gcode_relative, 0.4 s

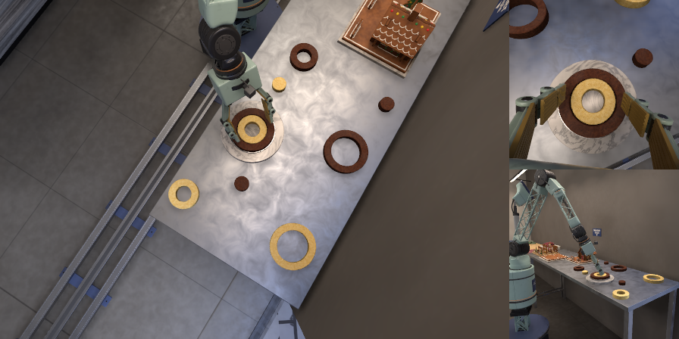R 701 -359 78, 45 0 -89, -1 -100 0, 114. Base. Camera 974 -522 1110, -14 9 -99, 52 86 1

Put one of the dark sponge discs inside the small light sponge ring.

G91 G1 X30.3 Y-27.0 Z24.0 A0.0 B-0.1 C-1.2 S113.9
